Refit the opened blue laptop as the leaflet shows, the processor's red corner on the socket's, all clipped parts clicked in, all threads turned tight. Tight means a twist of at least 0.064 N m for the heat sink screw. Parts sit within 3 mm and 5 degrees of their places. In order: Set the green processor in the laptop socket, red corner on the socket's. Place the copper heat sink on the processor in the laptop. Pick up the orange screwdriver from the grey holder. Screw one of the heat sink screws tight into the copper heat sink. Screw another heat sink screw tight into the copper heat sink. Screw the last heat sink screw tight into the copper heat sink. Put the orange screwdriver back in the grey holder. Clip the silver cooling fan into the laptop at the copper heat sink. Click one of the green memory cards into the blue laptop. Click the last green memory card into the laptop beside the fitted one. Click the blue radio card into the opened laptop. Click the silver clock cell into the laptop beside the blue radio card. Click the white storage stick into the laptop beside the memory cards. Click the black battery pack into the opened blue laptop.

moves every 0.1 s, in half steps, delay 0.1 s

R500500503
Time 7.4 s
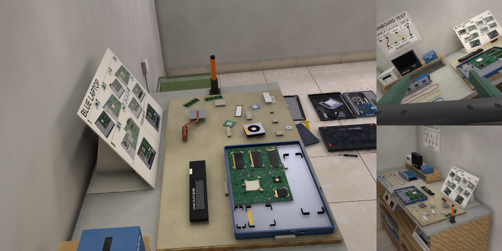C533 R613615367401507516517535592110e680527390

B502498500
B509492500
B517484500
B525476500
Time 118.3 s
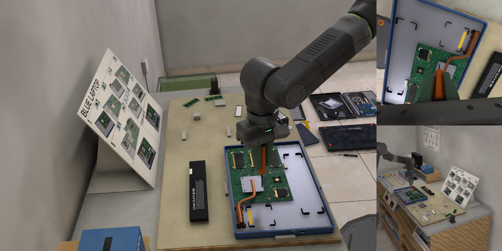C533 R529650428500600500412500452017e605546454

R501500502500388500500
R501498502500388500500
R503498500500388500500
R501498502500388500500
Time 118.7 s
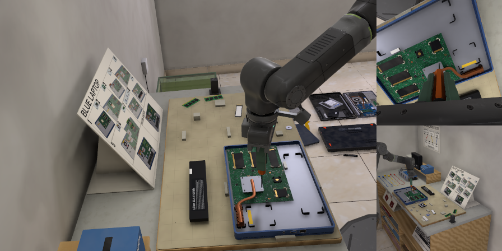C533 R528650428500600500478500402017e605546454

R501498502500388500500
R501498502500390500500
R503498500500390500500
R503498500500388500500
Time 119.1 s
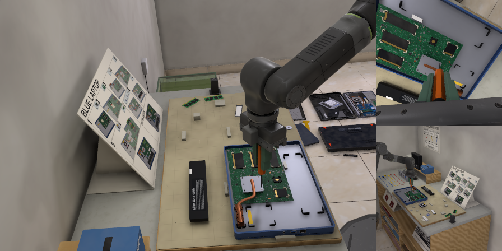C533 R528650428500600500559500420017e605546454

R501498502500388500500
R501498502500388500500
R503498503500388500500
R503498500500388500500
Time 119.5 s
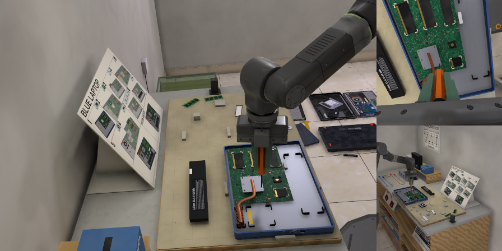C533 R528650428500600500600500493017e605546454

R503498500500388500500
R503498500500388500500
R501498502500388500500
R501498502500388500500
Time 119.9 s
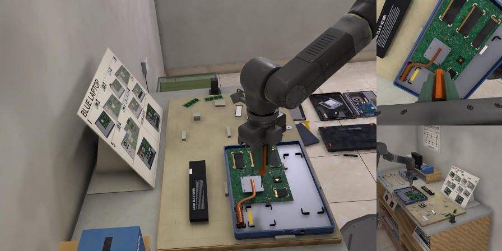C533 R528650428500600500571500571017e605546454

R501500502500390500500
R504500502499396498500
R504504502499436498500
R501508502498486501500
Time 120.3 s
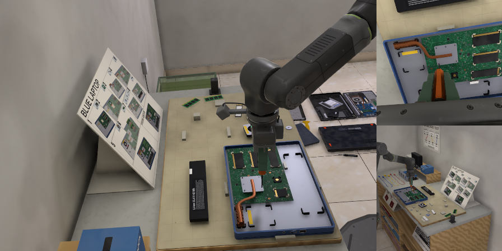C533 R529650428501600500500500600017e605546454

R501506502498544501500
R501504502500590500500
R501504502500610500500
R501504502501614502500
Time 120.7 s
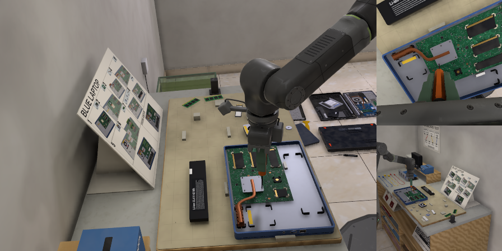C533 R529651428500600499541500591017e605546454

R501504502501614502500
R501504502502614499500
R500504503500614500500
R501504502500614500500
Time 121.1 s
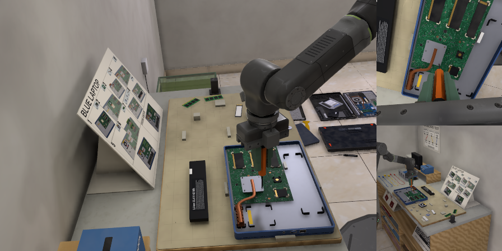C533 R529651428500600500596500529017e605546454

R501504502500614500500
R501504502502614499500
R503504503500614500500
R503504503501614502500
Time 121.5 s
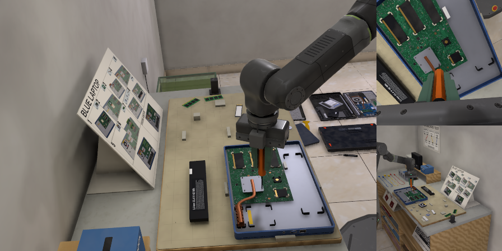C533 R528651428500600500585500447017e605546454

R503504503502614499500
R501504502502614499500
R503504503500614500500
R503504503500614500500
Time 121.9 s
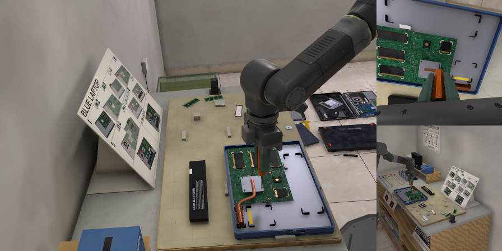C533 R528651428500600500515500401017e605546454

R503504503500614500500
R503504503502614499500
R503504503502614499500
R503504503500614500500
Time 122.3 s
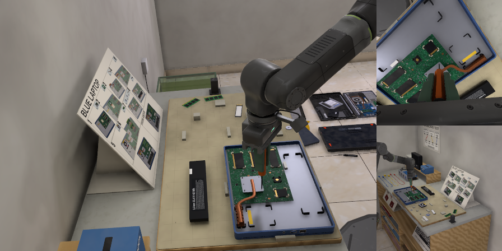C533 R528651428500600500435500424017e605546454

R503504503500614500500
R501504502500606500500
R501504502502566499500
R501504502500524500500
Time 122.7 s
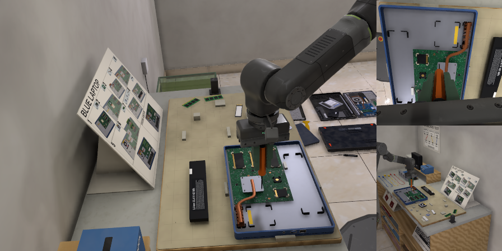C533 R528651428500600500400500492017e605546454

hold
hold
R503498500
R503492500500494500500
R501492502500454500500
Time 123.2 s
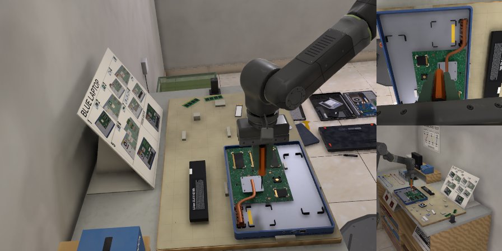C533 R528651428500600500400500496017e605546454

R503494503500410500500
R503498503500392500500
R501498502500390500500
R501498502500388500500
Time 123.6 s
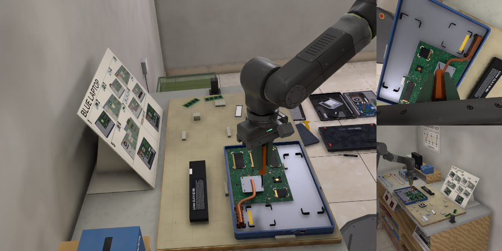C533 R529650428500600500418500443017e605546454

R503498500500388500500
R503498500500388500500
R501498502500388500500
R501498502500388500500
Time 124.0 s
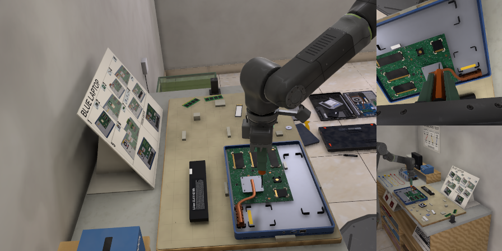C533 R529650428500600500489500401017e605546454

R501498502500388500500
R503498500500390500500
R503498500500390500500
R501498502500388500500
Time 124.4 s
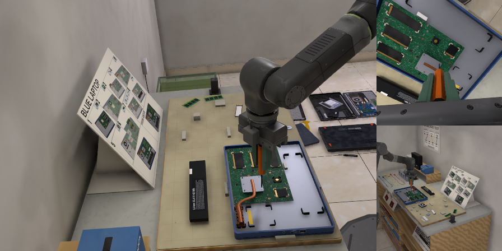C533 R528650428500600500568500426017e605546454

R501498502500388500500
R501500502500388500500
R503498500498388501500
R504498502498388501500
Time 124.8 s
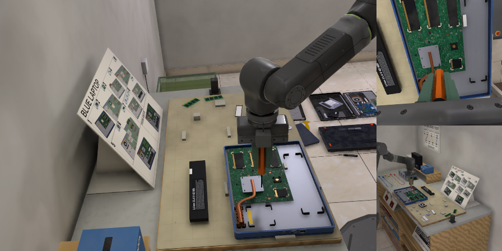C533 R528650428500600500600500503017e605546454

R503498503500388500500
R501498502500388500500
R503498500500388500500
R503498500500388500500
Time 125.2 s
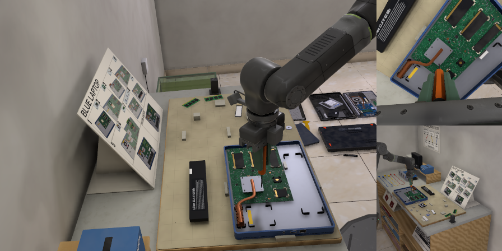C533 R528650428500600500563500578017e605546454

R501500502500396500500
R501504502500436500500
R501508502500486500500
R503506500500544500500
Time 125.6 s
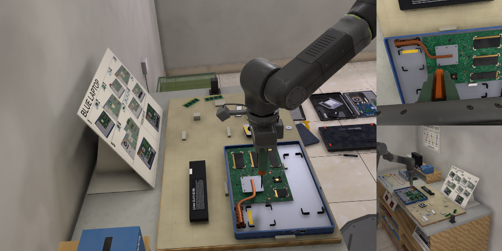C533 R528650428500600500498500600017e605546454

R503504500498590501500
R501504502498610501500
R501504502500614500500
R500504500500614500500
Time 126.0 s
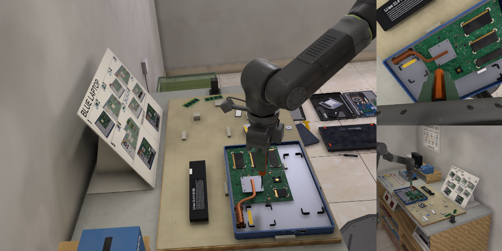C533 R529651428500600500550500587017e605546454

R501504502500614500500
R501504502498614501500
R501504502498614501500
R501504502501614502500
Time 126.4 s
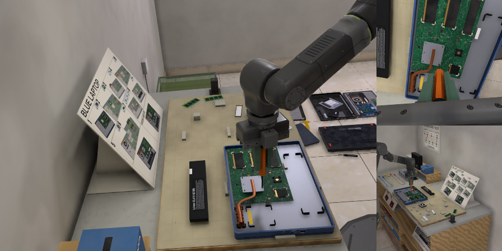C533 R529651428500600500598500519017e605546454

R501504502500614500500
R500504503500614500500
R500504503500616500500
R501504502501616502500
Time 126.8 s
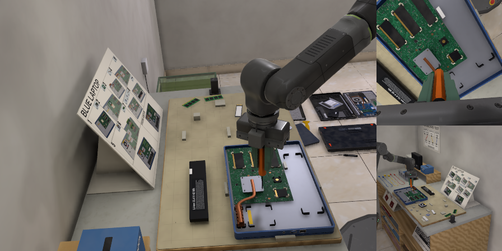C533 R529651428500600499579499438017e605546454

R501504502501614502500
R500504503500614500500
R501504504500614500500
R503504503500614500500
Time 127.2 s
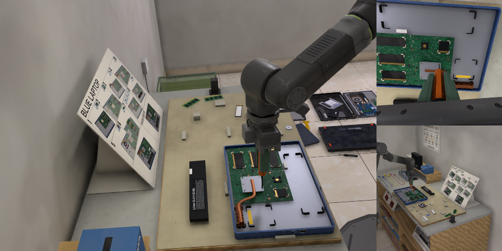C533 R529651428500600499504499400017e605546454

R501504502503614500500
R501504502502614499500
R501504502500614500500
R503504503500614500500
